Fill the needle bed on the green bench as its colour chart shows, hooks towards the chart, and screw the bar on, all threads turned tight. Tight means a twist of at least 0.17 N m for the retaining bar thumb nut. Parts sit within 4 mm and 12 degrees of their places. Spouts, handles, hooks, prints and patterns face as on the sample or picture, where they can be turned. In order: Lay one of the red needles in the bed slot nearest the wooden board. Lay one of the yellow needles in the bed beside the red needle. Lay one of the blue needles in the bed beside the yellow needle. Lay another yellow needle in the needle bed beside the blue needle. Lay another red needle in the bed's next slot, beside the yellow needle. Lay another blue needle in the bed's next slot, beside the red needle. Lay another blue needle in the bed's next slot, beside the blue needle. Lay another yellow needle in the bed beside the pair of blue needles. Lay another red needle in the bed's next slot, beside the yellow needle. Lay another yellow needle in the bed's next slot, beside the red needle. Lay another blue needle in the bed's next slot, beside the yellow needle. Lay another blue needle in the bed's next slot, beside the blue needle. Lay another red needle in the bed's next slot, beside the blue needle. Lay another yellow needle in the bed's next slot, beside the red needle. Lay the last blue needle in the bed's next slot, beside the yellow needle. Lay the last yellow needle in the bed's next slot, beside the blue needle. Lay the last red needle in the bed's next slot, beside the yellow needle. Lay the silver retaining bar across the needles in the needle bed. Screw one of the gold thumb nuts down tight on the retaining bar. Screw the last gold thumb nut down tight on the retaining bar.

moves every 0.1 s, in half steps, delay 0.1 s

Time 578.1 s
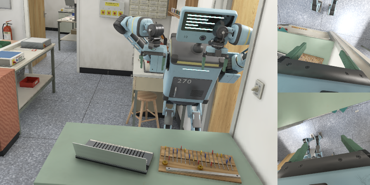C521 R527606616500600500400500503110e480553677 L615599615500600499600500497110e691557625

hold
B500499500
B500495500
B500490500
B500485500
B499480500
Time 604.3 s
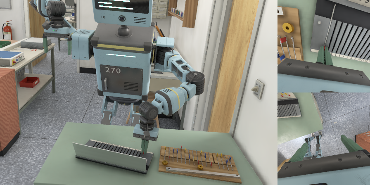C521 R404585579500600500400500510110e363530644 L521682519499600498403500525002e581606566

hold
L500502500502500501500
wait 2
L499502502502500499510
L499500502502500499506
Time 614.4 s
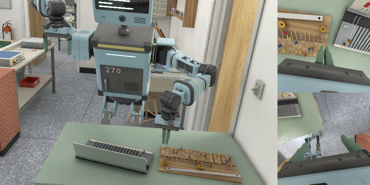C521 R404585579500600500400500510110e363530644 L547666516500600498402500522005e598596574

L624500504500496500500
L624502504500496500503e547488547
L624502504500496500500
L624498504500496500500
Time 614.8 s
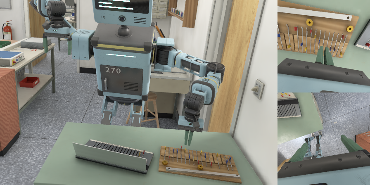C521 R404585579500600500400500510110e363531644 L574666517500600498402500519005e610595586

L624498504500494500500
L626500505501494498503
L624500504501496498500
L619504505500496500500
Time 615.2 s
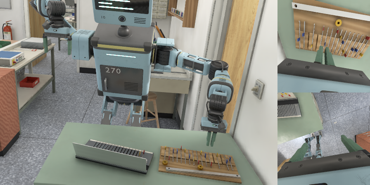C521 R404585579500600500400500510110e363531644 L601666518500600498401500515008e616595594

L603520505
L580536502498498499500
L544542500499498498500
L516536501
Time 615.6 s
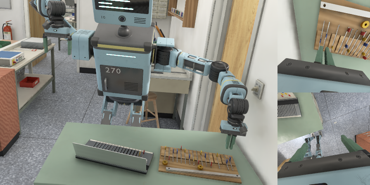C521 R404585579500600500400500510110e363531644 L623670519499600498401499513008e617597596

L502522501
L500508500500500500500
hold
hold
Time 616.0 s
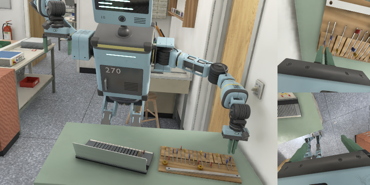C521 R404585579500600500400500510110e363531644 L625675519500600498401500512008e617599595

L499508496
L498518491
L498526491
L500528494
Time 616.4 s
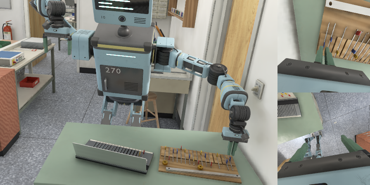C521 R404585579500600500400500510110e363531644 L625677518500600498401500512008e616600593

L499526496
L501520498
L502512501
L500504500500500500492
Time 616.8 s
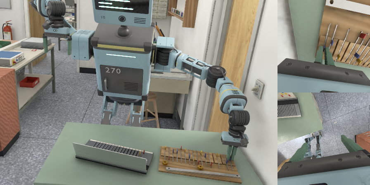C521 R404585579500600500400500510110e363531644 L625683518500600498401500512008e613603591

hold
hold
hold
L500496500
L500484500e502484499
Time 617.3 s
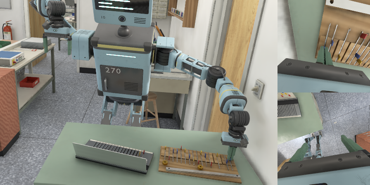C521 R404585579500600500400500510110e363531644 L625683518500600498401500512002e613603591

L500468500e507478506
L496454499
L491446502
L467444499500502500500
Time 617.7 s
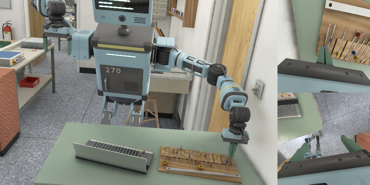C521 R404585579500600500400500510110e363530644 L625677517500600498401500512002e615599592

L437450496
L404470493500502500500
L384488492502504501500
L373500493502506501500
